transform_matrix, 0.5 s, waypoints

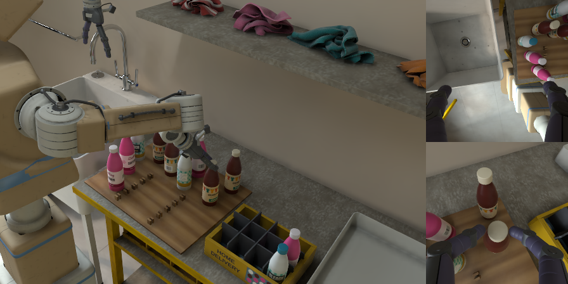R 543 -242 192, 63 -23 -74, -34 -94 0, 33, tips 0 -24 146, 0 25 146. L 454 280 454, 0 0 -100, 0 -100 0, 126, tips 0 75 146, 0 -74 147. Base. Camera -275 -959 1051, 61 54 -58, 70 -71 7
right matrix: 0.697 -0.340 0.631 0.543 -0.250 -0.940 -0.231 -0.242 0.672 0.003 -0.740 0.192; gripper: 0.033; thumb: 0.000 -0.024 0.146; index: 0.000 0.025 0.146
left matrix: 1.000 -0.001 -0.001 0.454 -0.001 -1.000 0.001 0.280 -0.001 -0.001 -1.000 0.454; gripper: 0.126; thumb: 0.000 0.075 0.146; index: 0.000 -0.074 0.147
base: 0.000 0.000 0.000

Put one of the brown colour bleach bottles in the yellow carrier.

right matrix: 0.698 -0.339 0.631 0.542 -0.249 -0.941 -0.230 -0.242 0.672 0.003 -0.741 0.190; gripper: 0.011; thumb: 0.000 -0.015 0.145; index: 0.000 0.017 0.145
